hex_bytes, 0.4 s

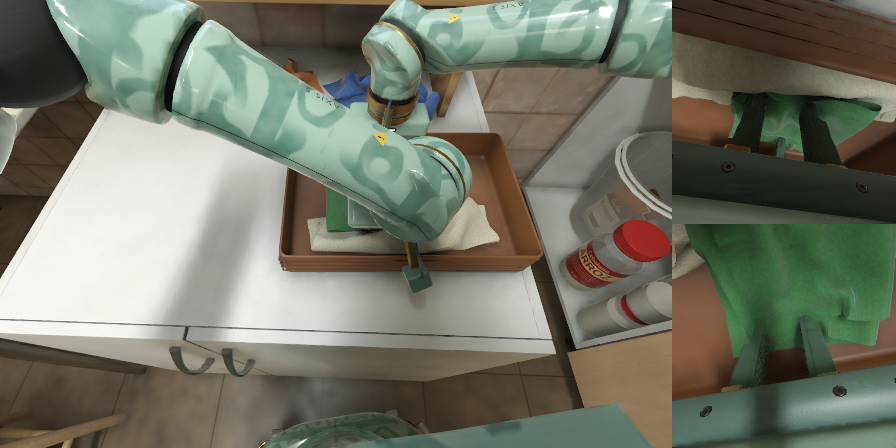R 76 419 349, -1 100 -8, -100 -1 1, 30. L 70 408 246, 0 91 41, -100 0 0, 32. Base. Head -8 60. Camera 438, 0 87 50, 100 0 0

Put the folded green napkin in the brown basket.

8057DB800800800800BA78007D3807800800800B62800800800800800
